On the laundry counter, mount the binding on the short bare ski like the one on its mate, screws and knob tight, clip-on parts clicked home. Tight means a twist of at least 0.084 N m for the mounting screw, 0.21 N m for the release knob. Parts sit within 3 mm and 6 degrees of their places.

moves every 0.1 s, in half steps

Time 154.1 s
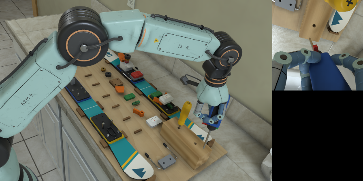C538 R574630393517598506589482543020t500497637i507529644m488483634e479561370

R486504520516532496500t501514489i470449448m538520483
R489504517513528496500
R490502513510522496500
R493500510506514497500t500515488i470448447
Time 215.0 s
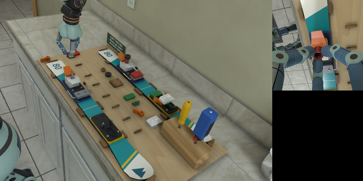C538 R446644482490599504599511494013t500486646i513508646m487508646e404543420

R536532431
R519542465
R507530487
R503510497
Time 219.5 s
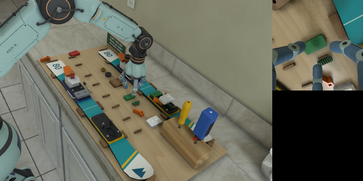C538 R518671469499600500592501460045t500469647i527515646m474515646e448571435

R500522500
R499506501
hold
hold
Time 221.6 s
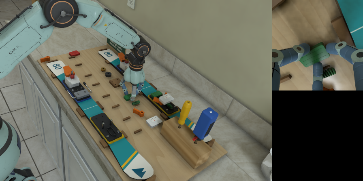C538 R518679469500600500592500460032t500477647i521512647m479513647e450574436

Rt500504498i495497498m505497498
Rt500507497i491495496m509494496
Rt500510496i489494495m511493495
Rt500509496
R500498500
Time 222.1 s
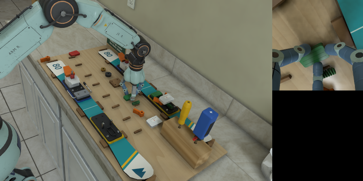C538 R518679469500600500592500460029t500478646i519511646m480512646e450574436

R500492500m510493495
R500486500
R500482500t500507497
R500480500t500504499i498498500m505494498
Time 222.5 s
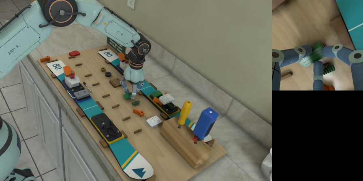C538 R518676469500600500592500460022t500480645i514509644m482512646e449573436

R500480500t500504499i499498499m505495498
R500486500
hold
R500500500501498501500
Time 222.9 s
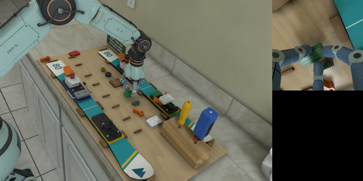C538 R518673469500600500592500460023t500480646i514509644m482512646e449572435

hold
R500500500500500500500
R500500500
hold
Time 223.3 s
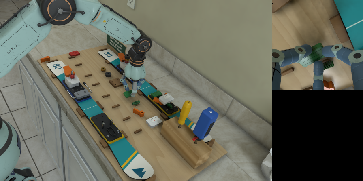C538 R518673469500600500592500460023t500480646i514509644m482512646e449572435

R500498497
R494480489
R483462474
R463456449500502497500
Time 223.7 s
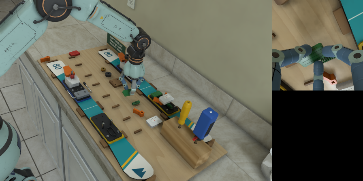C538 R515668465500600500592500460023t500480646i514509644m482512646e446568433

R448462425500504497500
R441474409
R438490406500504500500t500506498i496498499m507494497
R438498406497504500500i495497498m508494496
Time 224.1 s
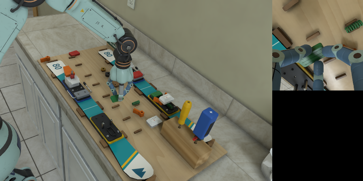C538 R502664446502600501590499457022t500481646i514509644m482512646e434556423

R438500406497504500500t500507497m508493495
R440508411499504499500
R447520418
R465532448
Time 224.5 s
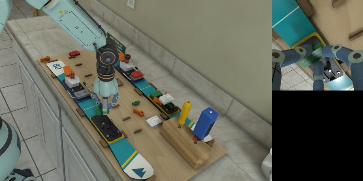C538 R490667427503600501590497456022t500481645i514509644m482512646e423549416

R485538476
R496526493
hold
hold
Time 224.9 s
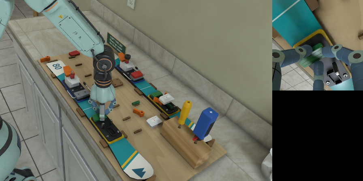C538 R489671426503600500590498456022t500481645i514509644m482513646e425549416

R500506503500502500500
R503510506
R501512504501502501500
R500514503
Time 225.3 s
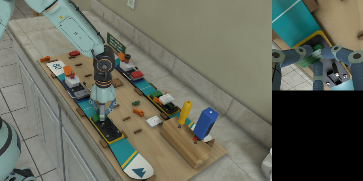C538 R489671426503600501589498454021t500482645i512509643m481512646e425549416

R500516503
R499518501500500500500
hold
hold
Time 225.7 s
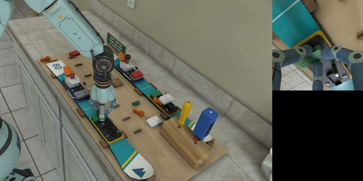C538 R489672426504600501589497454021t500482645i511508642m480512646e425549416

hold
R499506501
R499498501
R499496501
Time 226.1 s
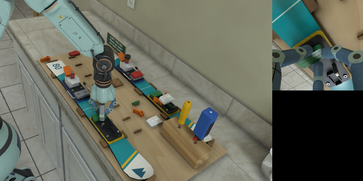C538 R489671426503600501589497455021t500482645i512509643m481513646e425549416

hold
Rt500503499i501499500m506495498
R501500501
hold
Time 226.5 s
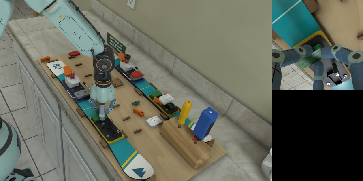C538 R489671426503600501589498454021t500482645i513508643m482513646e425549416

Rt500504499i499499500m506494497
R500500500499500499500
R501500501496502493500
R501504501496502493500
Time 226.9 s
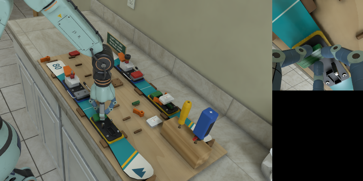C538 R489671426506600499588494454021t500482646i513508644m482513646e424549416

R500508500
R500510500
R500514500t500505498i498499499m508494496
R499516501t500506498i498498500m509493496
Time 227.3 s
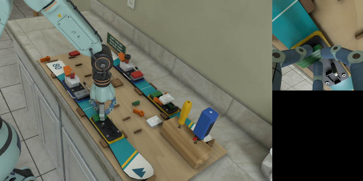C538 R489672427507600499588493454020t500482645i512508642m481512646e424549416

R497518500t500507497i497497499m511493495
R499520499499500501500
hold
hold
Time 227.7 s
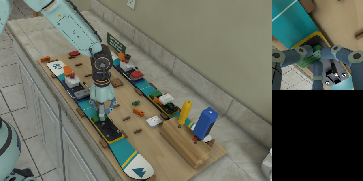C538 R489672427508600498588492454020t500482645i512508642m481512646e424549416

R497506500
R497496500
R500496500
hold
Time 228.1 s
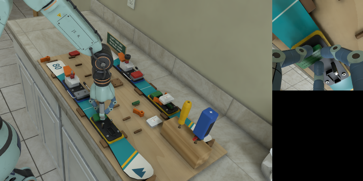C538 R489671426507600498588493454020t500483645i512507643m482513646e424549416

Rt500503499i500499500m506494497
hold
hold
R497500500500500497500
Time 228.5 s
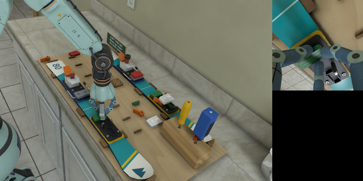C538 R489671426507600498588493454020t500482645i512507644m482513646e424549416

R497500500499500493500t500501499i502501501m503495498
R500504500
R500510500
R500512500t500502500
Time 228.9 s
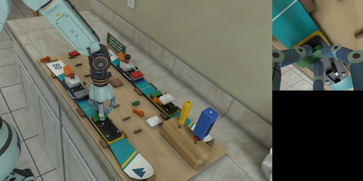C538 R489672426510599498588490454021t500481645i513508644m482513646e423548416

R500512500t500503500i500499500m505496498
R500514500t500504499i499499499
R500516500t500505498i498498499m507495497
Rt500505498i497497499m508494497
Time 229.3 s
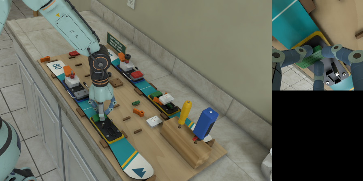C538 R489672426510599497588489454021t500482645i513508643m482513646e423549416

Rt500506498i496497499m509492496
Ri495497498
hold
R500514500
R500504500
R500496500
R499494499
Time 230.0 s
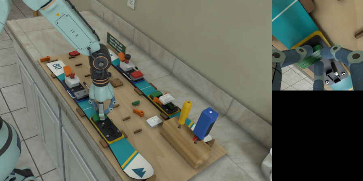C538 R489671427510599497588490454020t500482645i512508643m482513646e423548416

hold
Rt500503499i500499500m506494497
hold
R501500499501500499500
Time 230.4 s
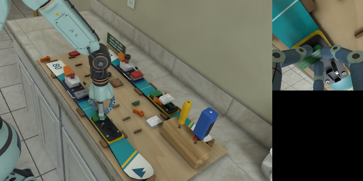C538 R489671426510599498588490454020t500482646i512507643m482513646e422548416

R500500500504492490500t500503499i501500501m504495498
R497500500507484484500t500502499i502501501m503495498
R496504499504488487500
R499512499i502501501
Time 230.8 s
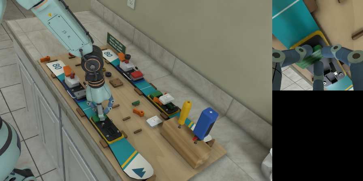C538 R489672426518598502590484460021t500482645i513508644m482513646e419547415

R501512501m504496498
R501514501i500499501m505495498
R500516500t500503499i499499499m506495497
R501518501t500504499i498498499m507494497
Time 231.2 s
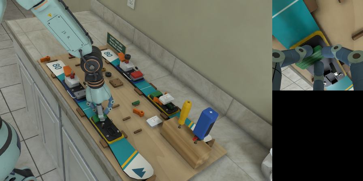C538 R489672426519598502590483460021t500482645i513508643m482513646e420547415

R501518501t500505499i497498499m508493497
Rt500506498i496497499m509492496
Rm510492496
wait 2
R501506501
R501498501
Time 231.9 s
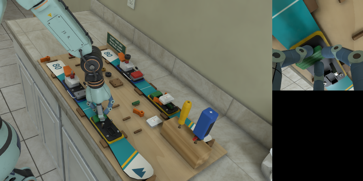C538 R489672426519598502590483460021t500483645i513508643m482514646e419547415

R503496500
hold
R500500500t500505498i498498499m508492496
Rt500503499i500499500m506493497
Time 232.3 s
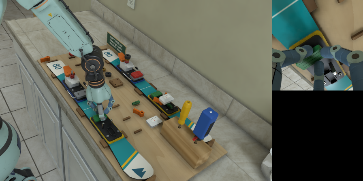C538 R489671426518598502590484460020t500482645i512507644m482513646e419547415

R500500500499502501500
R501502501490512501500
R503504503483522503500
R501508501487516501500
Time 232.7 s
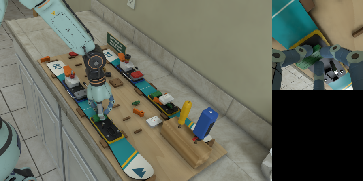C538 R489671426517598494587482454020t500482646i512507644m483513646e420548416

R500514500494506500500t500505498i499499499m507493496
R500516500t500506498i498499499m508492496
R500518500i497498499m509492495
R501520499t500506498
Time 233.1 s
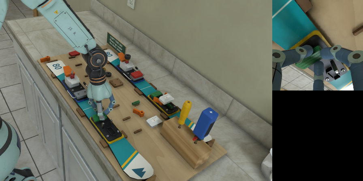C538 R489672426518598491585480452019t500483645i511508642m482513646e421548417

R500522497
hold
hold
R500508497
R500498497
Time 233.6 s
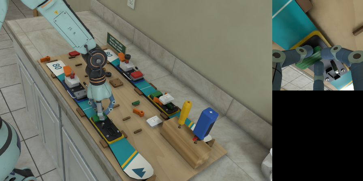C538 R489672426518598491585480452020t500483645i511508642m482513646e421548417

R501496499
hold
Rt500503499i500500501m506493497
hold
